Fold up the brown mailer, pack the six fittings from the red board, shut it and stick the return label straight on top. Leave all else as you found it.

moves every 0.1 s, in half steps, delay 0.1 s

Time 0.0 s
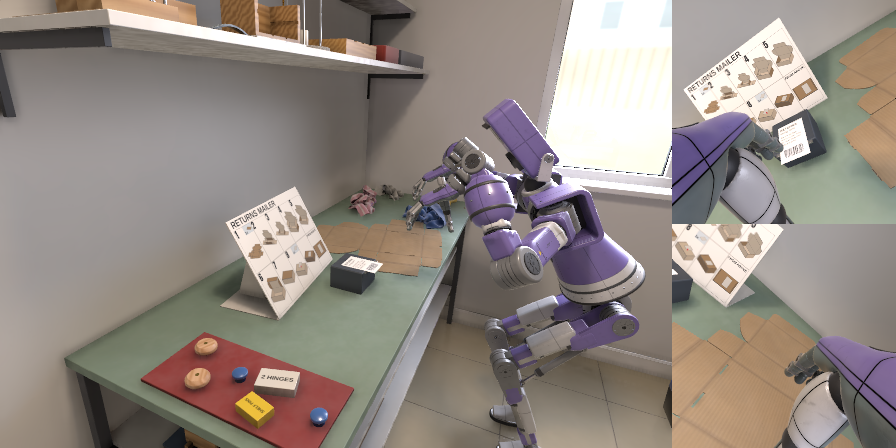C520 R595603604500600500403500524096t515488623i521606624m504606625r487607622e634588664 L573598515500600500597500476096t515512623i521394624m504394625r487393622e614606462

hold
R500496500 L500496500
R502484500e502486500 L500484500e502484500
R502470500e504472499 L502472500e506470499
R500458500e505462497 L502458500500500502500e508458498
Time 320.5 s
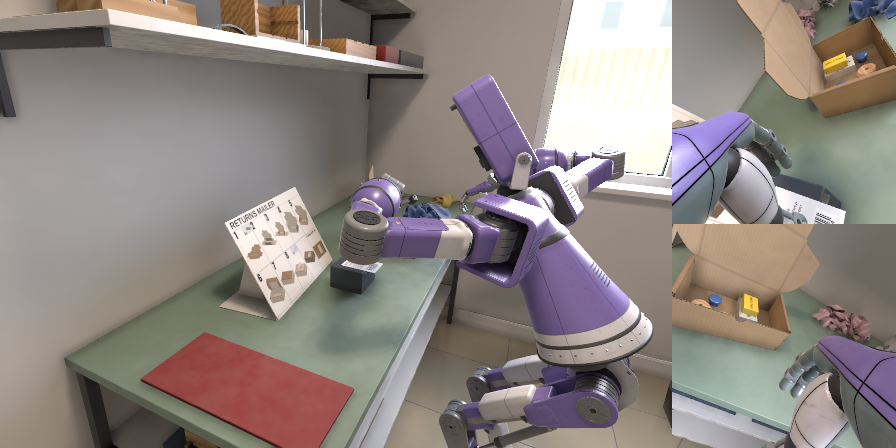C520 R638617607499600499420500560059t515510624i521584625m504584625r488584622e722555557 L532616525499600501534501406048t515485625i524422625m506422625r490460566e517576431

L498500490
hold
hold
Lt500501500i500498500
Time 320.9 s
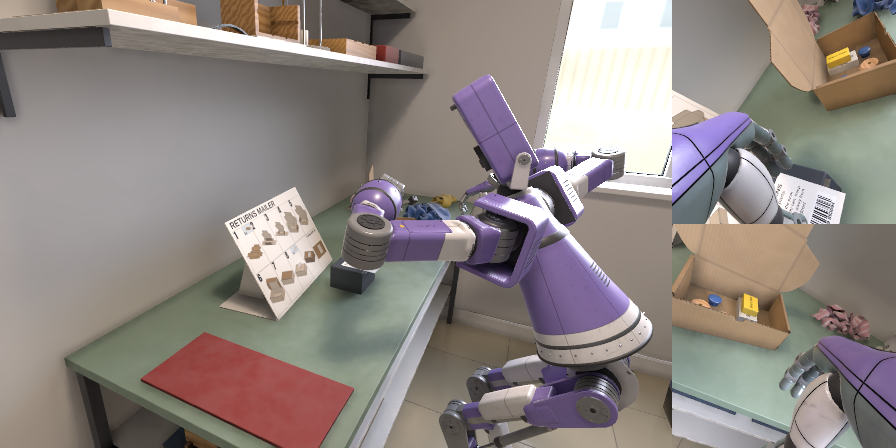C520 R638617607499600499420500560059t515510624i521584625m504584625r488584622e722555557 L531616524500600500535500406048t515485625i524422625m506422625r490460566e518576430

Lt500506501i499491502m500495501r500501505
Lt500516501i498485502m500486502r499498527
Lt500523499i498478499m499478500r498472551
Lt500521497i498481497m498478499r497443549
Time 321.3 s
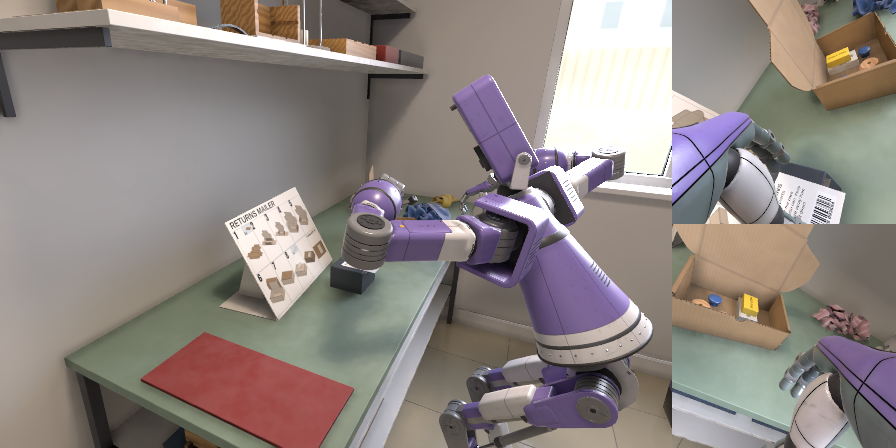C520 R638617607499600499420500560059t515510624i521584625m504584625r488584622e722555557 L531616524500600499535500406077t515500626i522406627m506409627r489458595e518576430

Lm498485498r499442528
Lr500459505
Lr500482498
Lr500492498
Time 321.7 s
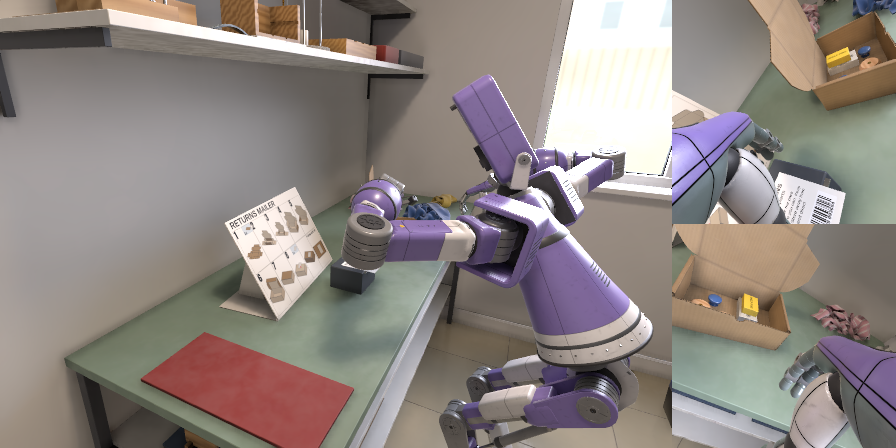C520 R638617607499600499420500560059t515510624i521584625m504584625r488584622e722555557 L531616524500600499535500406096t515512623i521394624m504394625r488396622e518576430

R500498500
R500490500e498482499 L500490500e500502502
R500476500e495458495 L500474500e499506504
R500460500e495446495 L500460500e500506508
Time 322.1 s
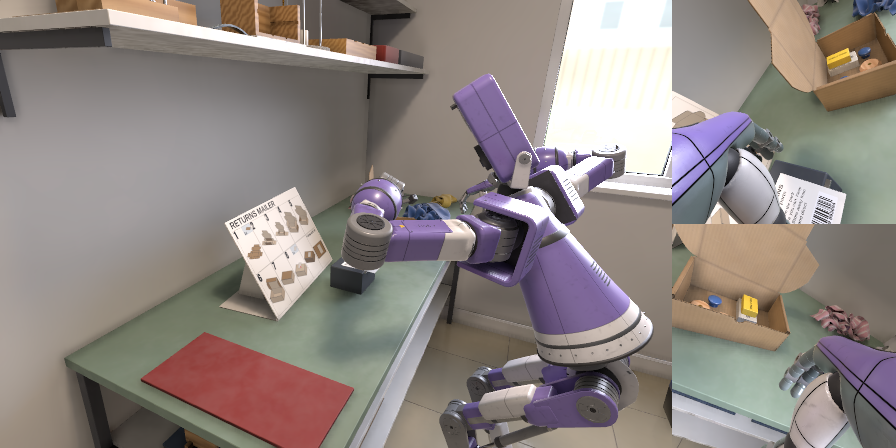C520 R638615607499600499420500560059t515510624i521584625m504584625r488584622e722554557 L531614524499600500535500406096t515512623i521394624m504394625r488394621e517576430

R500450500e499446494 L500450500e501500510
R500452500500500502500e499448496 L498452500500500502500e502490508
R500458500e500452498 L500458500e503484505
R500456500e500454500 L500456500e503482505
